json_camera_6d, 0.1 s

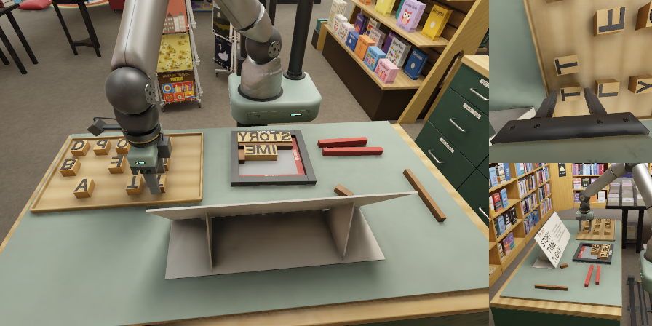R -201 36 604, -2 71 70, -7 -70 71, 54. Camera 498, 2 -72 -70
{"arm": {"position": [-0.201, 0.036, 0.604], "rotation": [-0.998, 0.032, -0.062, -0.067, -0.699, 0.712], "gripper": 0.054}}

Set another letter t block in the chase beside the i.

{"arm": {"position": [-0.201, 0.036, 0.604], "rotation": [-0.998, 0.032, -0.062, -0.066, -0.699, 0.712], "gripper": 0.030}}
